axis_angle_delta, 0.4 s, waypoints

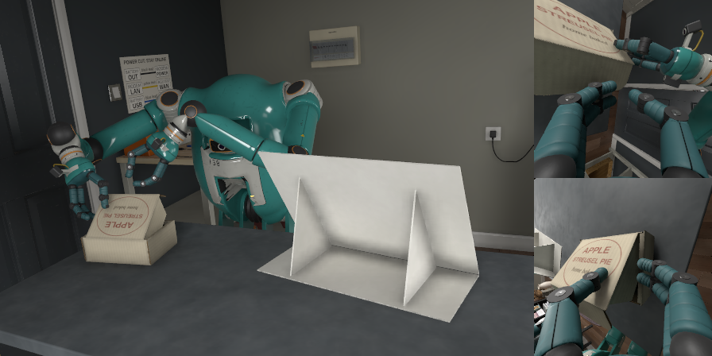R 575 -186 117, 28 54 -79, 9 -84 -54, 40, tips 0 -30 145, 12 28 147, -12 27 147. L 480 -124 176, 40 -64 -65, -1 -71 70, 16, tips 0 17 144, 12 -17 146, -12 -17 146. Base. Camera 1510 636 471, -91 -33 -26, -32 94 -9

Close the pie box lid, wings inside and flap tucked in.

right position: 0.0 0.1 0.0; rotation: -0.95 -0.31 0.03 0.1; thumb: 0.0 0.0 0.0; index: 0.0 -0.1 0.0; middle: 0.0 -0.1 0.0
left position: 0.0 -0.9 -0.4; rotation: -0.85 -0.52 -0.03 0.2; gripper: 1.8; thumb: 0.0 0.2 0.1; index: 0.0 0.0 -0.1; middle: 0.0 0.0 -0.1
base: 0.0 0.0 0.0
